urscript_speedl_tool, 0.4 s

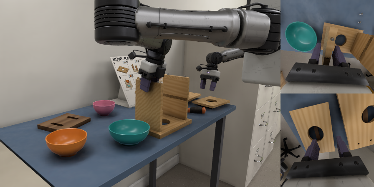R 393 275 1279, -20 97 -17, -66 0 75, 52. L 34 182 852, -19 97 18, 68 0 74, 36. Base. Camera 368, 0 24 97, 100 -1 0

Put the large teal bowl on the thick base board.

speedl(in_tool([0.000, 0.000, 0.000, 0.00, 0.00, 0.00]), a=5) # right
rq_move(114) # right
speedl(in_tool([0.000, -0.001, -0.042, 0.00, 0.00, 0.00]), a=5) # left
rq_move(158) # left
set_base([0.000, 0.000, 0.000])
